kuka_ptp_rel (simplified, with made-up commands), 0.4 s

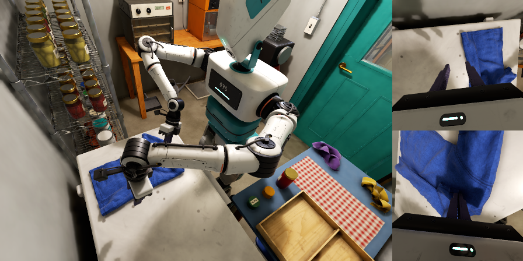R joints 104 26 -125 126 -129 51 -1, 417 -37 880, 39 26 -88, -79 -40 -47, 3. L joints 106 24 -106 61 109 -78 34, 625 162 1033, 14 -14 -98, -1 -99 14, 50. Torso joints 381. Base. Camera 634 464 1646, -42 -53 -73, -83 54 9

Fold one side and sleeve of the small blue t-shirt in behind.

R: PTP_REL {A1 -2.67, A2 0.61, A3 -0.88, A4 2.07, A5 -9.89, A6 2.05, A7 5.84}
R: GRIP(20.2)
L: PTP_REL {A1 -0.17, A2 0.01, A3 -0.06, A4 0.06, A5 -0.08, A6 0.20, A7 0.02}
SET_torso({t1 1.9})
